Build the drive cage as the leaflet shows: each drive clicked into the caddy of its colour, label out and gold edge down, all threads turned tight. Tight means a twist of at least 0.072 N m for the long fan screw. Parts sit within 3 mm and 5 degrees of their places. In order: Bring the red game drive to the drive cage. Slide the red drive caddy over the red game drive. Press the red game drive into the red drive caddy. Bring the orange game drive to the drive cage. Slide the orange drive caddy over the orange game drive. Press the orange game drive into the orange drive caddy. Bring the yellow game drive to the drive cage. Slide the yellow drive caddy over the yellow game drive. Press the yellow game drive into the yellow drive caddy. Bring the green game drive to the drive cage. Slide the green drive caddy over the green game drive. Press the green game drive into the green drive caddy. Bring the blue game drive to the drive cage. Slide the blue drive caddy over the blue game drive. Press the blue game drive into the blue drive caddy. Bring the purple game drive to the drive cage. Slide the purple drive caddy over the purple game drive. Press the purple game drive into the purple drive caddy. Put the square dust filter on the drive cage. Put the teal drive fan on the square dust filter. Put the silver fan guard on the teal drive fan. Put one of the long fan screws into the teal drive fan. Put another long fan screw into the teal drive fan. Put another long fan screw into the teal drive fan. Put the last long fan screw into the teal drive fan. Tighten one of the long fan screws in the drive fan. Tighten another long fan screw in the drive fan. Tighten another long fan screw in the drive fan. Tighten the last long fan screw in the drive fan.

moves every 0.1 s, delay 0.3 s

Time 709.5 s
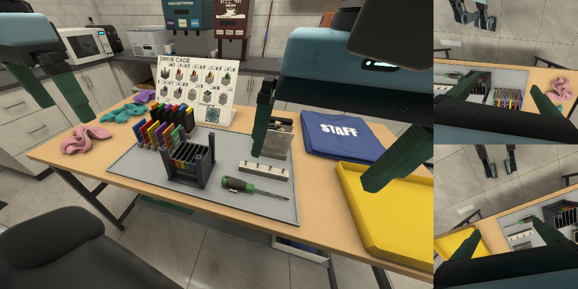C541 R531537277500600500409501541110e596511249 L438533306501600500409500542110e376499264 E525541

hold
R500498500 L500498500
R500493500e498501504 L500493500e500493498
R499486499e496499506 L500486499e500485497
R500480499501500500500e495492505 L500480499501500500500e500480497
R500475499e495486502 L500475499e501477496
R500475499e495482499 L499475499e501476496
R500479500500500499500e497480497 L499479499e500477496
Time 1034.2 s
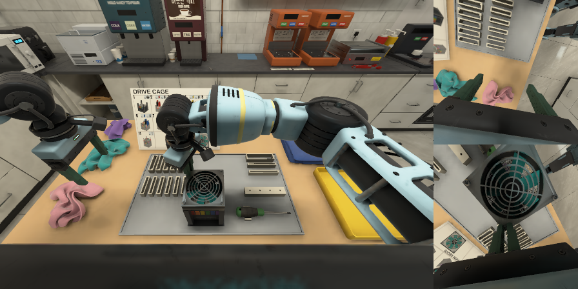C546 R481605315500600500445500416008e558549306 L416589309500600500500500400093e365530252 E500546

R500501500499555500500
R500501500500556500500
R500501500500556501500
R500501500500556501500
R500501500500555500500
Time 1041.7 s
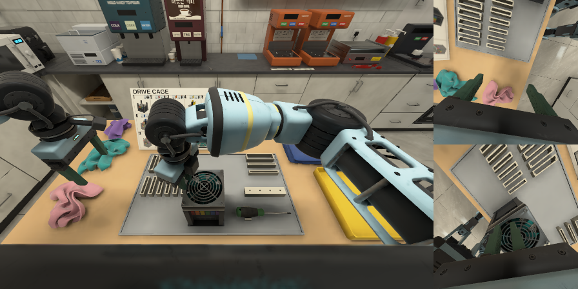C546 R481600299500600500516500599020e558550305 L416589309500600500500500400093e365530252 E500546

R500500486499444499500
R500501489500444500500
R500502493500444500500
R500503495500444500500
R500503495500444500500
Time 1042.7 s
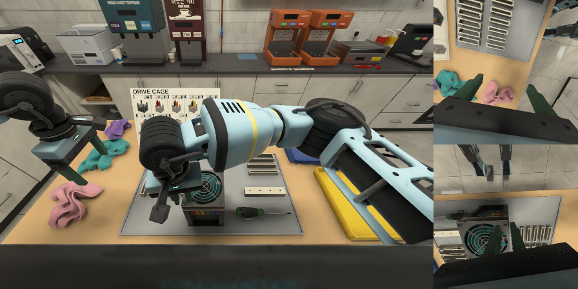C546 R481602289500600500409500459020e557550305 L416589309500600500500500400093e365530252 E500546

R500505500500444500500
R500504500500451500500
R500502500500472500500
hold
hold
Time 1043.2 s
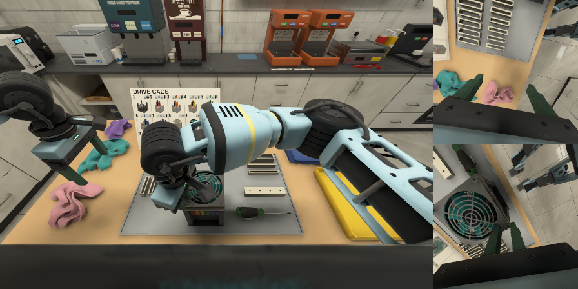C546 R481604289500600500488500401020e557550305 L416589309500600500500500400093e365530252 E500546

R500500500500525500480
R500500500500549500500
R499500500500557500500
R499500500500557500500
R500500501500557500500
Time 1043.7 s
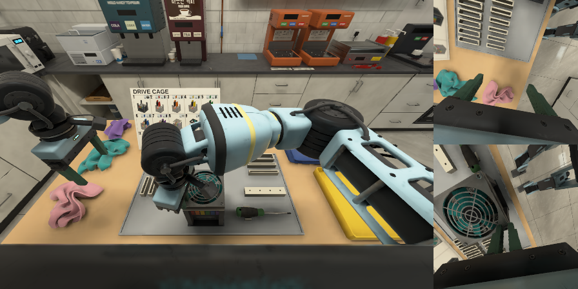C546 R481604289500600500460500408008e557550305 L416589309500600500500500400093e365530252 E500546

R500500501500558500500
R500500501501558500500
R500500501501557500500
R500500501500557500500
R500500501500558500500e501507500
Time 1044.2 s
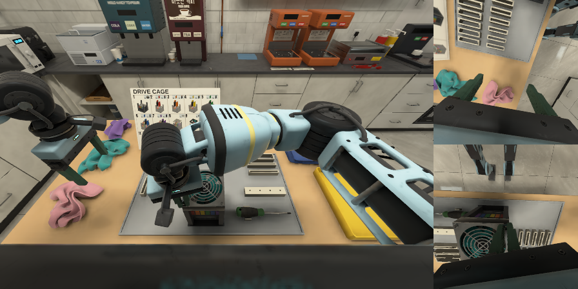C546 R481604288500600500400500494008e556552305 L416589309500600500500500400093e365530252 E500546

R501500501500558500500
R501500501500557500500
R501500501500557500500
R501500500500557500500
R501500500500557500500
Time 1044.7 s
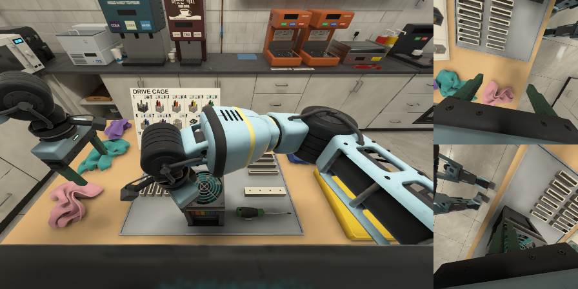C546 R481604288500600499449501586008e557554305 L416589309500600500500500400093e365530252 E500546

R501500500500558500500
R501500500500558499500
R501500500500557499500
R501500500500557500500e499508498
R501500499500558500500
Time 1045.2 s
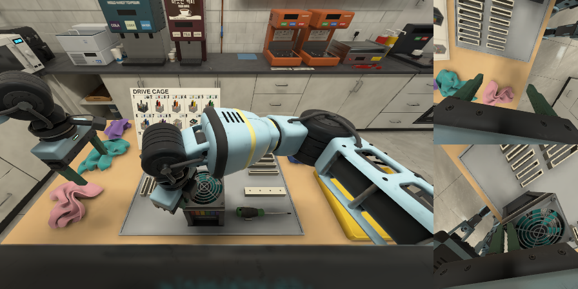C546 R481604289500600500554500584008e556556305 L416589309500600500500500400093e365530252 E500546

R501500499500558500500
R501500499499557500500
R500500499499557500500
R500500499500557500500
R500500499500557500500
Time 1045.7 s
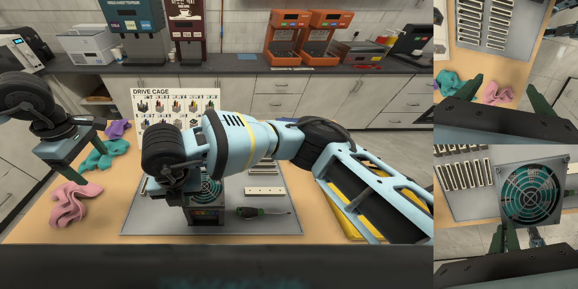C546 R481604289500600500600500490008e556560304 L416589309500600500500500400093e365530252 E500546

R500500499499553500500
R500500499499533500500
R500500500500508500510
R500500500500477500507e502486503
R500500500500454500500
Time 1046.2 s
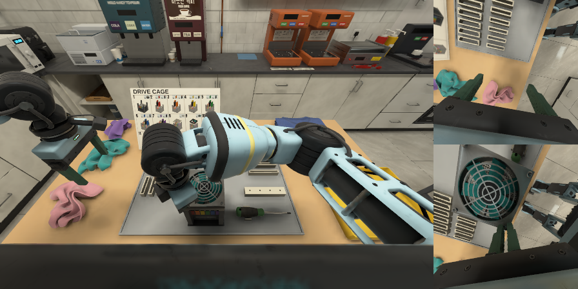C546 R481604289500600500551500414008e556563304 L416589309500600500500500400093e365530252 E500546

R500499500500445500500
R500500500500443500500
R500500500500442500500
R500500500500442500500
R500500500500442500500
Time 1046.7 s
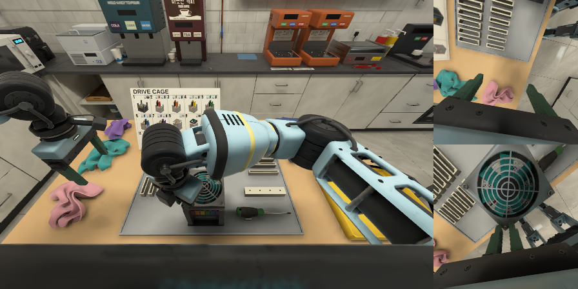C546 R481604289500600500597500475015e556558305 L416589309500600500500500400093e365530252 E500546

R500500500500443500500
R500499500500443500500
R500499500500443500500
R500500500500443500500
R500501500500442500500
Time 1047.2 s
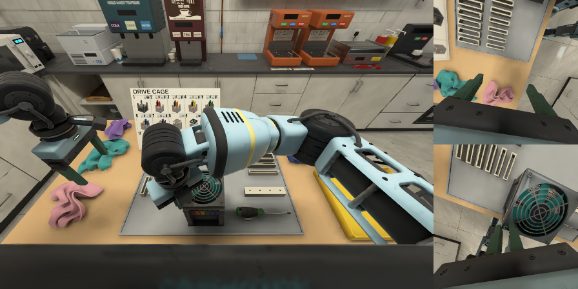C546 R481604289500600500557500582015e556555305 L416589309500600500500500400093e365530252 E500546

R500500500500442500500
R500500500500443500500
R500500500500443500500
R500500500500443500500
R500500500500442500500
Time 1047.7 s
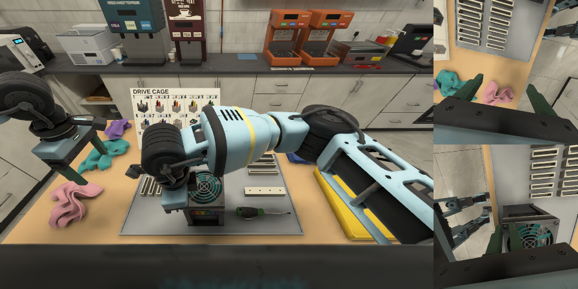C546 R481604289500600500463500593015e556553305 L416589309500600500500500400093e365530252 E500546

R500500500500442500500
R500500500500443500500
R500500500500443500500
R500500500500443500500
R500500500500442500500
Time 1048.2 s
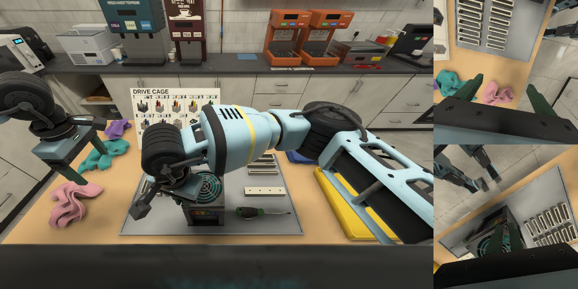C546 R481604289500600500400500509015e557551305 L416589309500600500500500400093e365530252 E500546

R500500500500442500500
R500500500500443500500
R500500500501443500500
R500500500501447500500
R500499500500467500500
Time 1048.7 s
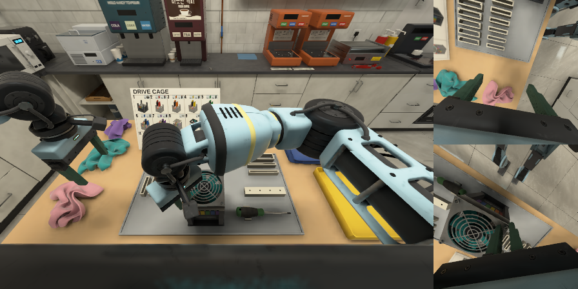C546 R481604289500600500447500415015e557550305 L416589309500600500500500400093e365530252 E500546

R500499500500488500500
R500500500500498500500
hold
R500500500500505500485
R500500500500525500500
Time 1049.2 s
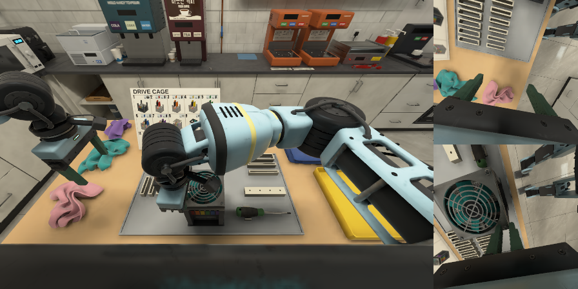C546 R481604289500600500496500400015e557549305 L416589309500600500500500400093e365530252 E500546

R500500500500546500500
R500500500500555500500
R500500500500557500500
R500500500499558500500
R500500501499558500500
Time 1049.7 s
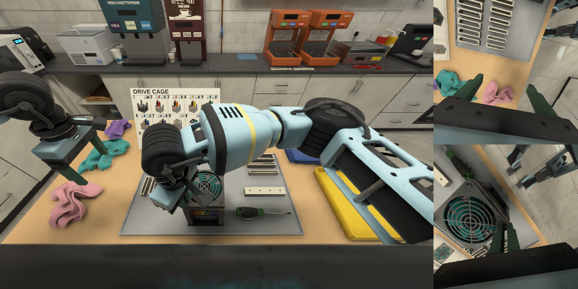C546 R481604289500600500442500419007e557550305 L416589309500600500500500400093e365530252 E500546

R500500501500558500500
R500500501501557500500
R500500501501557500500
R500500501500557500500
R500500501500558500500
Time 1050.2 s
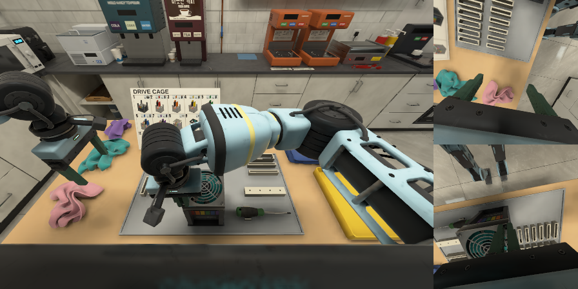C546 R481604289500600500401500515007e556551305 L416589309500600500500500400093e365530252 E500546

R501500501500558500500
R501500501500557500500
R501500500500557500500
R501500500500558500500
R501500500500558500500
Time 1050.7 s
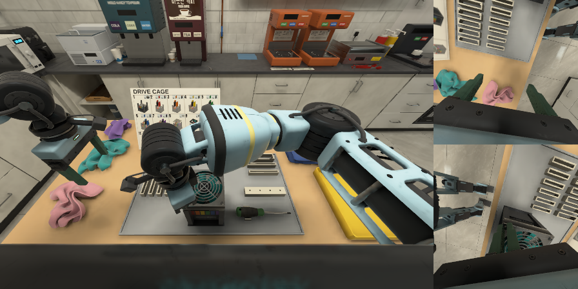C546 R481604289500600499469501595007e557552305 L416589309500600500500500400093e365530252 E500546

R501500500500557500500
R501500500500557500500
R501500500500557500500e499507499
R501500500500557500500
R501500499499558500500
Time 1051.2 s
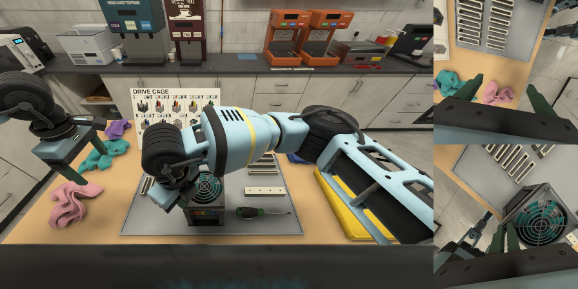C546 R481604289500600500571500571007e557554305 L416589309500600500500500400093e365530252 E500546

R501500499499558500500
R500500499499557500500
R500500499500557500500
R500500499500557500500
R500500499499553500500
